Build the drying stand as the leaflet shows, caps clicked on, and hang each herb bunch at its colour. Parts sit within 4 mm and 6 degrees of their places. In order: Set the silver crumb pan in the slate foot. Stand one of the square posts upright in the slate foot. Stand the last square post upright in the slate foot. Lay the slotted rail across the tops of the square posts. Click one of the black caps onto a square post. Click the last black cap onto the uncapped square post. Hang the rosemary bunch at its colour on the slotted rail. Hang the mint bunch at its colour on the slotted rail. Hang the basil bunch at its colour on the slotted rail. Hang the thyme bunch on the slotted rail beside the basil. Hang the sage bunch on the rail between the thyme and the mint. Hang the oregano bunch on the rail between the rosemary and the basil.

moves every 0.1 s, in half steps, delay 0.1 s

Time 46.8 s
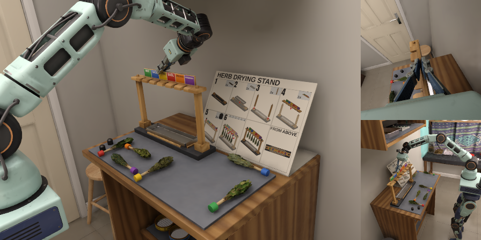C522 R476559539445555563575500566007e461497429

R501506499
hold
hold
R500502500
R500500500500500500512
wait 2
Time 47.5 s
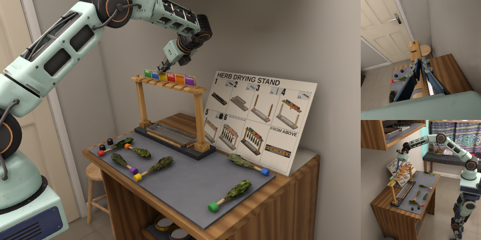C522 R476559538445555563575500566009e461497429

hold
R500498500
R500492500
R500486500
R497474500
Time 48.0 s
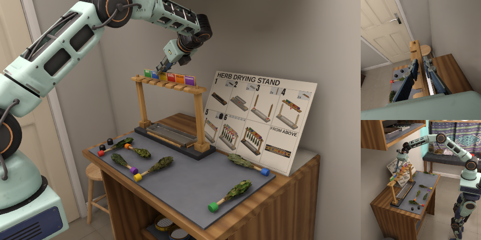C522 R476558538445555563575500566019e460497429

R493466496499500499517
R480462489497498497500
R467470480496496496500
R451490471495496493500e460450482
R438510464494496492500e454444479
